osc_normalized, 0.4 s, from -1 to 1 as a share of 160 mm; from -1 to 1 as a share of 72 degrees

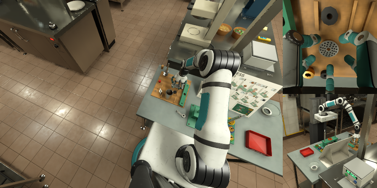R 641 147 38, 0 0 -100, 77 64 0, 68, tips 0 -42 146, 40 -13 146, 24 34 146, -25 35 147, -40 -13 147. Base. Camera 2 214 890, 43 19 -88, 41 -91 0

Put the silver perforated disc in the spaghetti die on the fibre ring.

[0.001, -0.009, -0.084, 0.000, 0.000, 0.000, 0.19, 0.000, 0.014, 0.003, -0.009, 0.002, 0.000, -0.001, -0.009, 0.000, 0.001, -0.009, -0.001, 0.014, 0.003, -0.001, 0.000, 0.000, 0.000]
